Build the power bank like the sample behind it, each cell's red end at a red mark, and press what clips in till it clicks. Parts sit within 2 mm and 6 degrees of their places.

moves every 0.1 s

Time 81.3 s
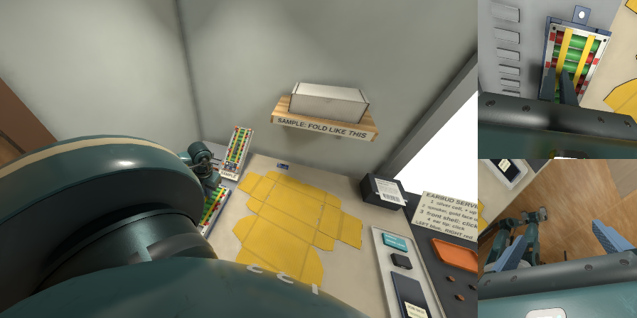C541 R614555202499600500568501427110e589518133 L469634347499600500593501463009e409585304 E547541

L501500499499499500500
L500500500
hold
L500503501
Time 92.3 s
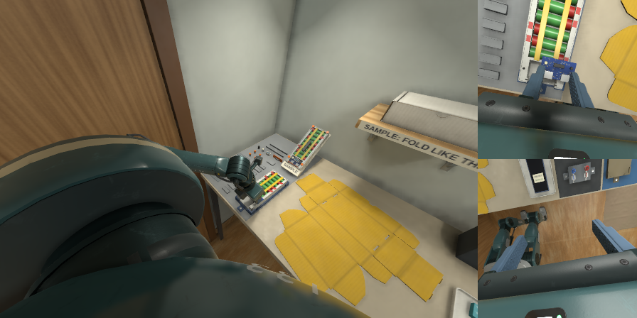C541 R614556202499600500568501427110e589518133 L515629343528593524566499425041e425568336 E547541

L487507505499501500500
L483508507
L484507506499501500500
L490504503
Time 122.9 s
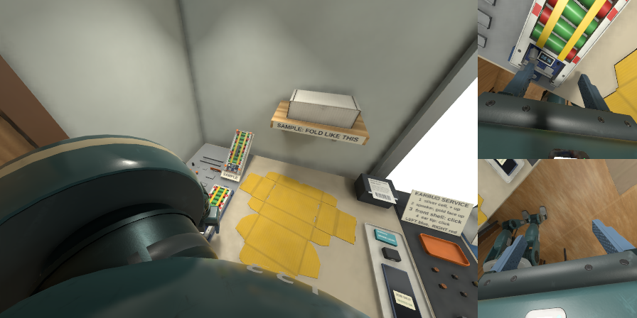C541 R614555202499600500568501427110e589518133 L470646317500600500600500499074e409593274 E547541

L500505500
L500503501
L500501502
L500499502
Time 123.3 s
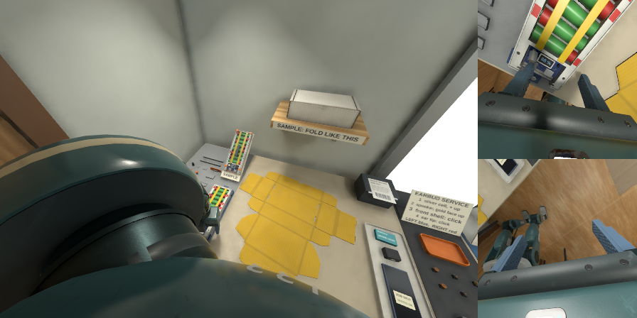C541 R614555202499600500568501426110e589518133 L470647318500600499600500499074e409593274 E547541

L500499502
L500498502
L500498502
L500498502
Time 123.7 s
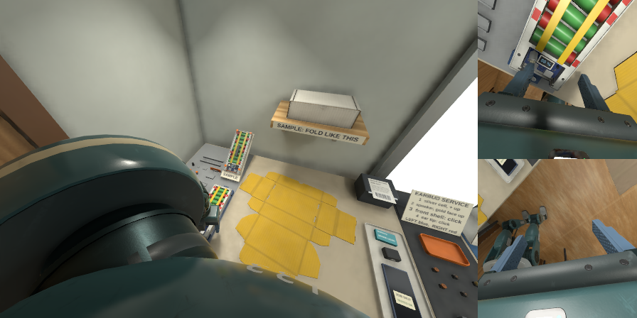C541 R614555202499600500568501427110e589518133 L470646318500600499600500499074e409593275 E547541

L500499502
L500499502
L500499502
hold
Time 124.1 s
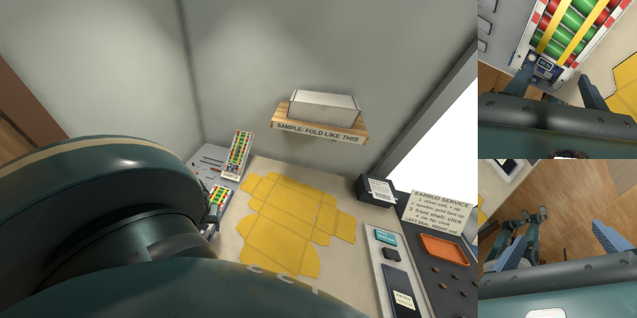C541 R614555202499600500568501427110e589518133 L470645319500600499600500499074e409593275 E547541

L500500502
L500500502
hold
L500500501
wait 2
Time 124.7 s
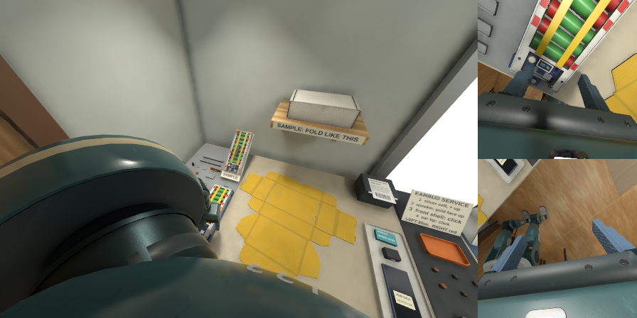C541 R614555202499600500568501427110e589518133 L470645320500600499600500499074e409594276 E547541

hold
L500495499e497497503
L499491499500500500460e494494507
L496492500500504500460
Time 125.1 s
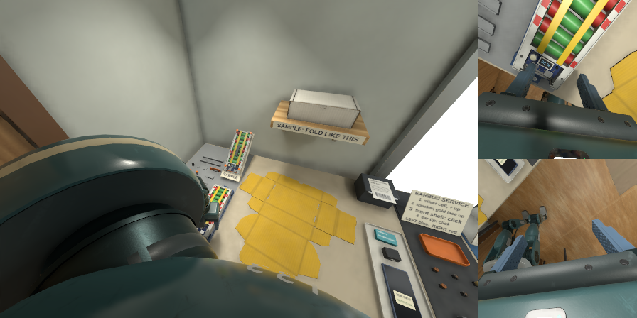C541 R614555202499600500568501427110e589518133 L469643320500600500600500499066e408592277 E547541

L493497502500509500460
L492499503500513500460
L490500504500514500464
L490500505500514500500
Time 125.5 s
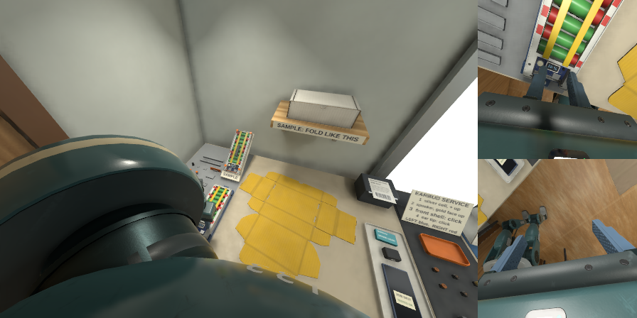C541 R614555202499600500568501426110e589518133 L466642321500600499598500481030e404587280 E547541

L489500504500513500500
L491500503500512500500
L494500503500509500500
L496503502500505500500
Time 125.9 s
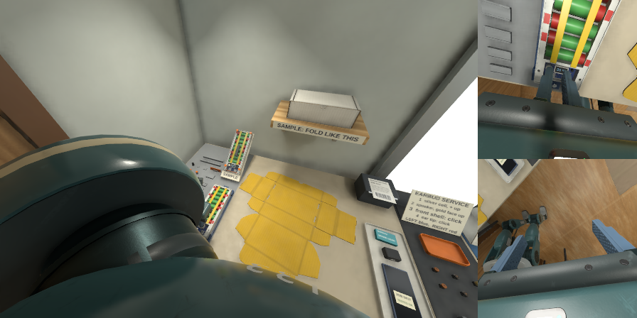C541 R614555202499600500568501426110e589518133 L462642323500600499594500466016e401582281 E547541

L499506501
L500511499
L500515499
L500514499
